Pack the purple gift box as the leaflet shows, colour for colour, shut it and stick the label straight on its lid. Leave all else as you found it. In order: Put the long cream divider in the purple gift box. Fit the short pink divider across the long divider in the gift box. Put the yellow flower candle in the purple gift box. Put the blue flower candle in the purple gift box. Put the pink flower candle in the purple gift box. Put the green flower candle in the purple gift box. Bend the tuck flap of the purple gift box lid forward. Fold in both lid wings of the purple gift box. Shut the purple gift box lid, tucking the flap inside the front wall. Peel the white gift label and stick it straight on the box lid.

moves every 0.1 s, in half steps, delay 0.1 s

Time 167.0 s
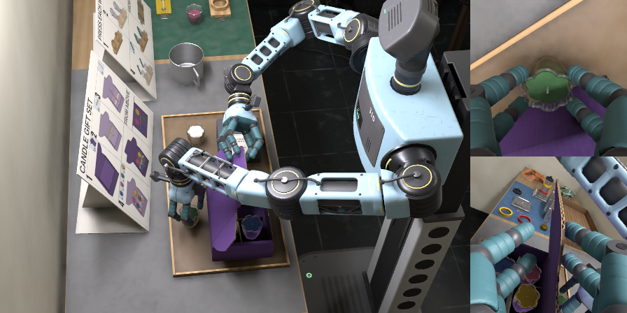C552 R513859528503518402412453489025t518479631i519520631m481521631r481479631e561847640 L481903515511599495539500592036t519526632i519474631m481471631r481527631e540832479

Lt500489496i500514496m500517495r500485496
Ri500499499 Lm500516496
Lt499491498
Lr500487497
Ri500499500
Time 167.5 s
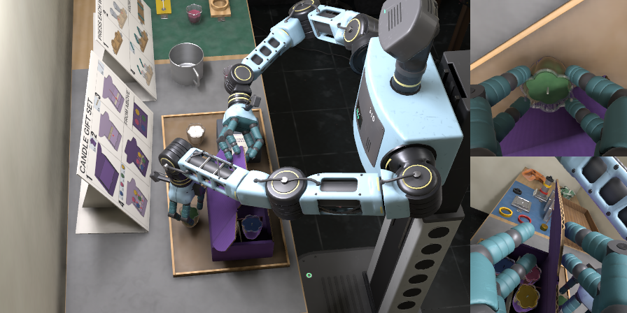C552 R513859528503518402412453489026t518479631i519521631m481521631r481479631e561847640 L481903515511599495539500592032t519523631i519475631m481473631r481525630e540832479

hold
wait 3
L505498497
hold
hold
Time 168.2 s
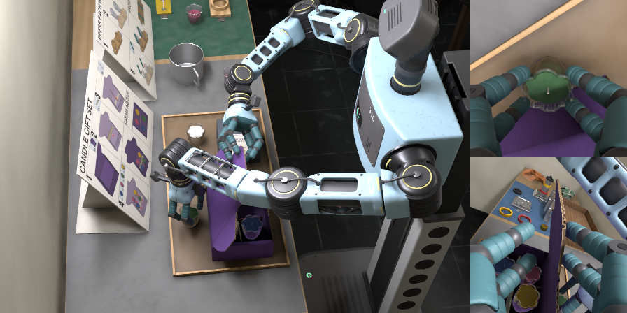C552 R513859528503518402412453489026t518479631i519521631m481521631r481479631e561847640 L481903515511599495539500592032t519524631i519475631m481473631r481525631e540832479

hold
R505500497498502501500 L504486500
L505468497500502500500
R506500499 L505440493500504500500
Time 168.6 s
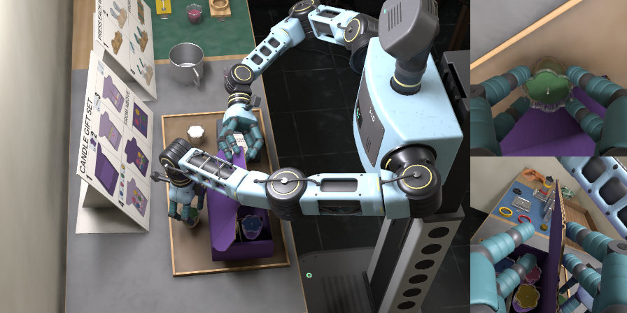C552 R514859528503517402412453490026t518479631i519521631m481521631r481479631e561847641 L481903515511599495539500592032t519524631i519475631m481473631r481525631e540831478

L504414482500510500500e490456458
L504398460500524500500t500490497i500514496m500517495r500486496
L504390437500540500500t500489497i500516496m500519495r500484496
L506392419502552499500t500488497i500518495m500521494r500482495
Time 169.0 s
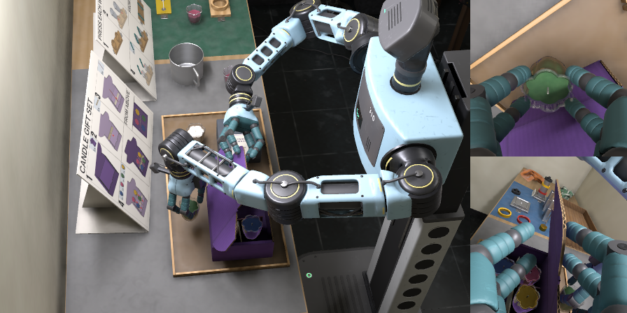C552 R514859528502517401412453490026t518479631i519521631m481521631r481479631e562846641 L481889511510599494547500588032t519524631i519475631m481473631r481525631e538824468

L506392410501558497500t499487496i500519494r500481494
Ri500497499 L505392408499560498500i500518494
L504392406499562498500
L507392407499564498500e520448432
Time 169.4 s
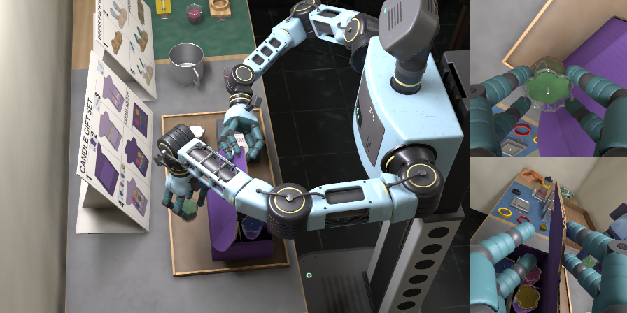C552 R514859528502517401412453490026t518479631i519521631m481521631r481479631e562846641 L481872497508599492572500569031t519523631i519476631m481473631r481525631e539816454

R501498497 L513394409499564498500e521446436
R494494496502502495500i500498500 L526398418499566498500e529452432
R485490496503502487500 L540406428499564498500e533458432
R469484496504500476500 L552420447499562498500e535470436
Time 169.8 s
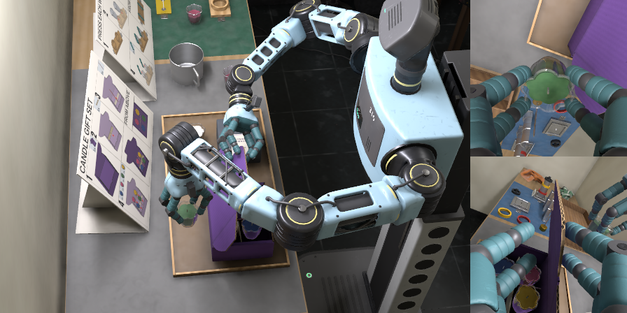C552 R513859527502517401412454490025t518479631i519520631m481521631r481479631e561846640 L483855483504599489592500539031t519523631i519476631m481473631r481525631e544808442

R454480494504500467500 L560434463499558498500e538466441
R445478492505500462500 L576450482499562498500e542464441
R439480490504500460500 L595462502499568498500e545470442
R437482491504500460500i500501500 L610482528499576498500
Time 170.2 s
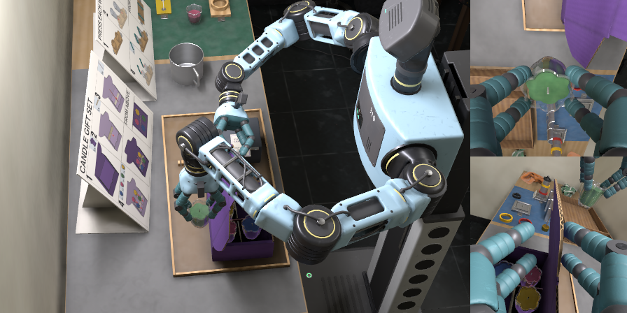C552 R506856526506519402405472489025t518479631i519520631m481521631r481479631e554846636 L493845478500599488600501505031t519523631i519476631m481473631r481525631e550802432

R440486492504502460500 L616502549501580497500
R448490495505502466500 L605524566501580497500
R460494496504502473500i500501500 L589544576501580497500
R477496498 L567564585501582497500
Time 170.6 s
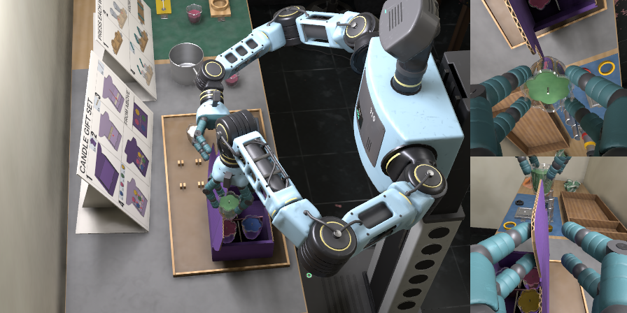C552 R496854525510519402401493489026t518479631i519520631m481521631r481479631e547845630 L510845485495599489593501462031t519523631i519476630m481473631r481525631e553803428

L547578590501582497500e471526532
L531590594501582497500
L522596594499582498500
R502498499500500500500 L519598596500584500500
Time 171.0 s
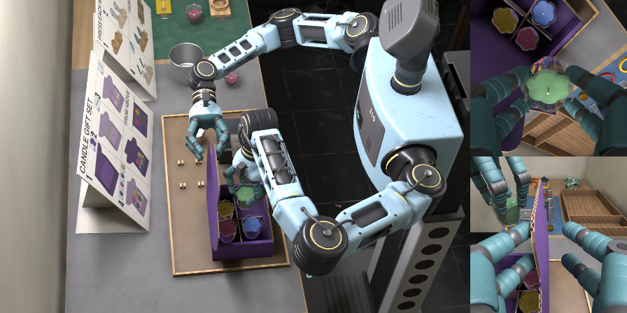C552 R494854525510520403401498489026t518479631i519521631m481521631r481479631e546845629 L518858500491599492566500425031t519523631i519476630m481473631r481525631e548808434

L518598594502582499500
L515596589502576499500e470560557
L514588578502568499500e476552555
L511574553503548501500e486542538
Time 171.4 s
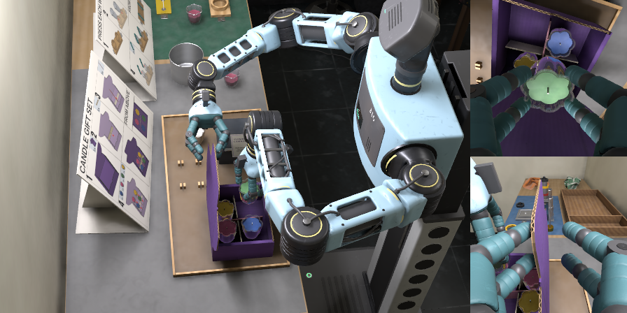C552 R494854525511520403401498489026t518479631i519521631m481521631r481479631e546845629 L520874515489599496527499404031t519523631i519476630m481473631r481525631e543816444

L505554529e494532523
L503532510e499520507
L504516503
hold
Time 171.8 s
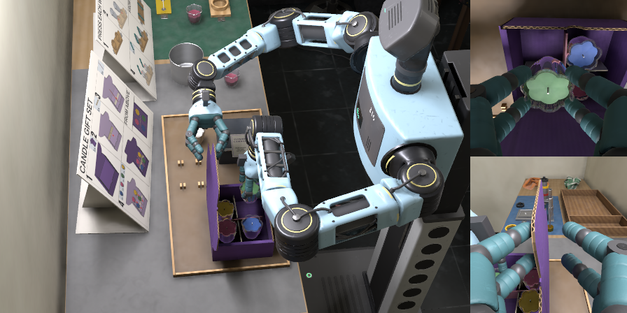C552 R494854525510520403401498489026t518479631i519521631m481521631r481479631e546845629 L520882520488599498512500401031t519523631i519476630m481473631r481525631e542820446

L504500498500500500500
hold
L502498499
L502504499
L502514499
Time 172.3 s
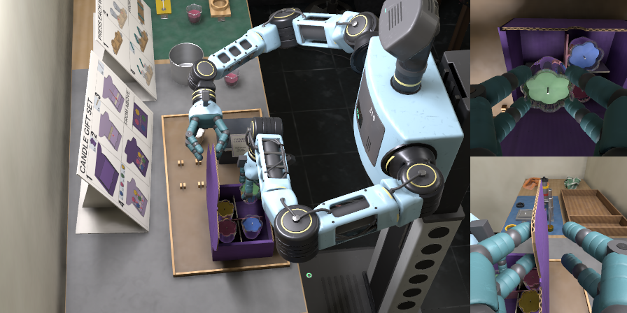C552 R494854525511520403401498489026t518479631i519521631m481521631r481479631e546845629 L521883520488599498512500401031t519523631i519476630m481473631r481525631e542820446

L502530499
L501550497
L501564497
L503572496
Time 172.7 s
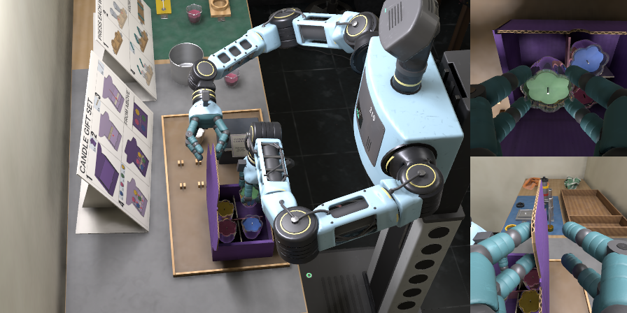C552 R494854525511520403401498489026t518479631i519521631m481521631r481479631e546845629 L520890520489599498512500401031t519523631i519476630m481473631r481525631e542824447

L502566499t499488497m500521493
L504554498
L502540499501502502500
L504528498
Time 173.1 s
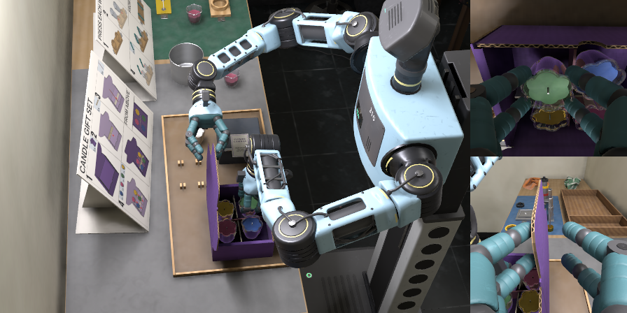C552 R494854525511520403401498489026t518479631i519521631m481521631r481479631e546845629 L520900520488599498512500401031t519523631i519476630m481474631r481525631e543829448

L502518499t500494499i500509498m500511498r500490498
L502510499t500500499i500499500m500499500r500499500
Lt500502500i500498500m500498500r500502500
Lt500504500i500496500m500496500r500504500
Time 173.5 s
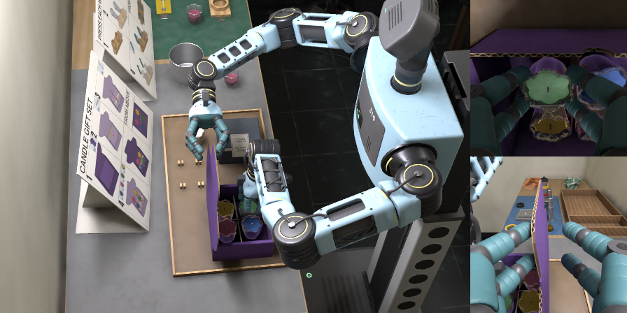C552 R494854525511520403401498489026t518479631i519521631m481521631r481479631e546845629 L520903520488599499511500401035t519525631i519474631m481471631r481526631e543830448

hold
hold
Lm500501500
Lr500499500
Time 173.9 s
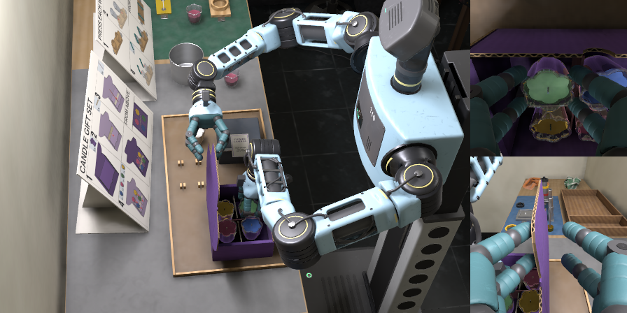C552 R494854525511520403401498489026t518479631i519521631m481521631r481479631e546845629 L520903520488599499511500401040t519527631i519472631m481469631r481529631e543830448

Lt500501500r500499500
hold
hold
Lt499501500
hold
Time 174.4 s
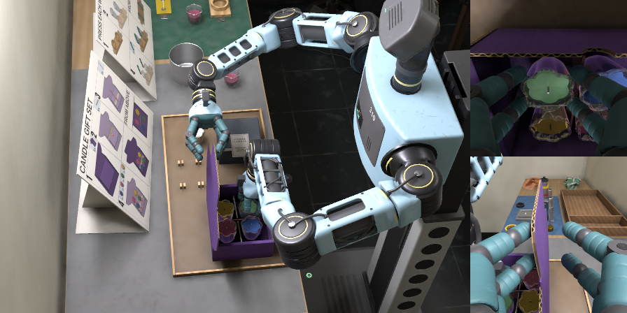C552 R494854525511520403401498489026t518479631i519521631m481521631r481479631e546845629 L520903520488599499511500401040t519528631i519471631m481471631r481528631e543830448

L502500499
hold
hold
R503496496507500501500t500502500i500497500m500498500r500502500 L502488499
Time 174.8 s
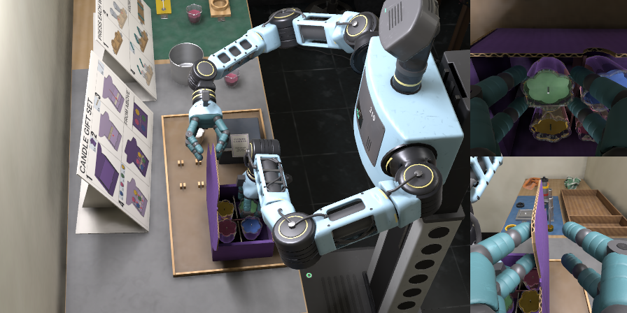C552 R494854525511520403401498489026t518479631i519521631m481521631r481479631e546845629 L520903520488599499511500401041t518528631i519471631m481471631r481528631e543830448

R503492492516500501500t500505499i500492498m500492498r500507498 L501470497t500496500i500504500m500505500r500496500
R504488489523502502500t500509497i500486495m500486496r500513496e479462504 L502440490501504502500e498464483
R505488488526502503500i500489496m500489496 L504412480503512505500t500499500i500502500m500503500r500498500
Rt500509497i500487495m500487495r500513496 L504396455508530512500t500495499i500509498m500509498r500491498
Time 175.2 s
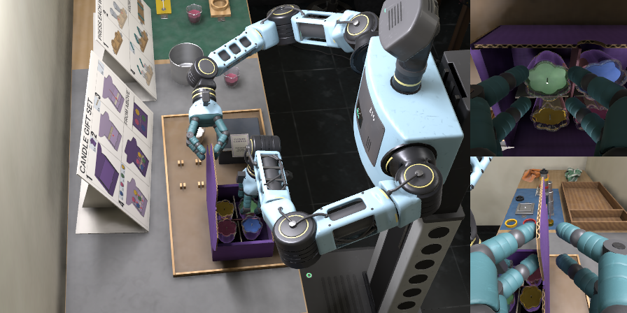C552 R494853524510530405401499489008t518486629i519510628m481511628r481488628e543840629 L520895519487599499509501400035t518525631i519474631m481474631r481525631e543826446

L504392431512548519500t500490498i500515496m500515496r500485496
R503496496t500505499i500493498m500493498r500508497 L502394410514562524500t500498500i500503500m500503500r500497500
R503496496503500501500t500504499i500494498m500494498r500508497 L499398400516568528500t500502501i500496501m500496501r500504501
L495402391517572530500
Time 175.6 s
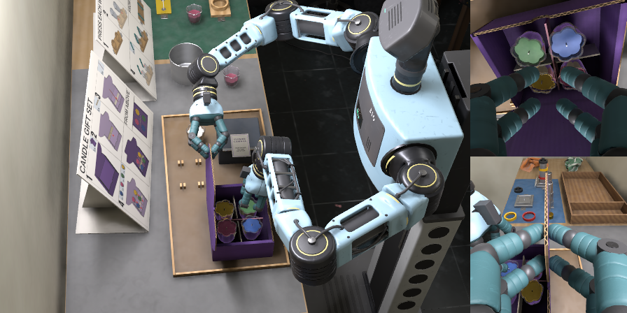C552 R494852523509534406401498489000t518490628i519506627m481507627r481491628e543838630 L520878507477596513478508403024t518521630i519481630m481481630r481519630e553817427

L488408387518574531500
L476418385518576531500i500498501
R503498501499500503500 L463428382516574532500
R505498502498500510500 L449444380516572532500
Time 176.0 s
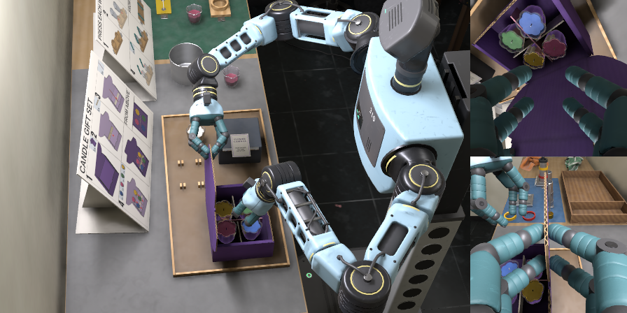C552 R494852523509534406401498489000t518490628i519506627m481507627r481492628e542838630 L516864489471590534439510421031t518524631i519476631m481476631r481523631e577814408

R510500502498500519500m500493497 L435460383516572532500
R517500503497500530500 L428486400517570530500
R522502504496500540500 L428510427517566530500
R525502505493500548500t500503499r500508496 L442528460513554525500
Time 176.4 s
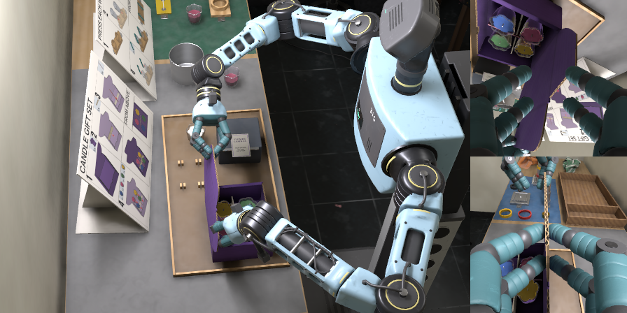C552 R496852523504534406402484490000t518491628i519506627m481506627r481491628e545839632 L505860472475581554412505452031t518524631i519476631m481476631r481524631e586816405

R525504505495500552500m500494498r500509496 L459532485509538518500e471514510
R525506505495498552500i500493497m500495498 L479524499504522512500
R522506504495498552500
R520510504493498553500t500502500i500491496r500511495
